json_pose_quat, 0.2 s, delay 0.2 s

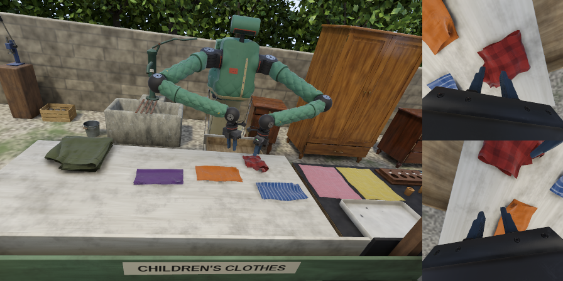R 740 -101 911, 7 15 -99, 80 59 15, 35. L 758 56 891, 7 -7 -100, -76 65 -10, 33. Base. Camera 1838 -406 1565, -86 14 -48, 9 99 12
{"right": {"position": [0.740, -0.101, 0.911], "rotation": [0.002, -0.447, -0.891, -0.084], "gripper": 0.035}, "left": {"position": [0.758, 0.056, 0.891], "rotation": [0.016, -0.417, 0.908, -0.047], "gripper": 0.033}, "base": [0.000, 0.000, 0.000]}

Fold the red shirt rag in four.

{"right": {"position": [0.745, -0.116, 0.909], "rotation": [0.005, -0.323, -0.943, -0.077]}, "left": {"position": [0.767, 0.048, 0.880], "rotation": [0.013, -0.287, 0.957, -0.028], "gripper": 0.036}}
